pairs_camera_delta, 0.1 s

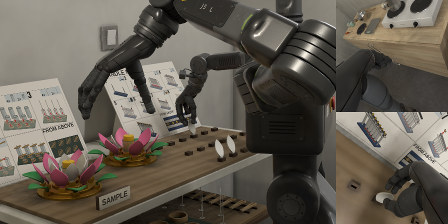R 80 35 2080, 23 97 1, -74 17 66, 15, tips 15 32 124, 24 62 126, 6 62 126, -10 40 66, -22 39 59. L -90 -5 1021, 2 98 19, 99 -5 16, 96, tips 15 12 123, 21 -106 124, 4 -106 125, -13 -107 122, -28 -104 102. Base. Camera 504, -3 -98 -19

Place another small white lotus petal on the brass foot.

R: position x=+2 y=+11 z=+0 rotation rx=+0.0 ry=+0.0 rz=+0.1 thumb thumb_x=+0 thumb_y=-1 thumb_z=+0 index index_x=+0 index_y=-1 index_z=+0 middle middle_x=+0 middle_y=+0 middle_z=+0 ring ring_x=+0 ring_y=+0 ring_z=+0 little little_x=+1 little_y=+1 little_z=-1 | L: position x=+0 y=+0 z=+0 | base forward=+0 left=+0 turn_left=+0.0
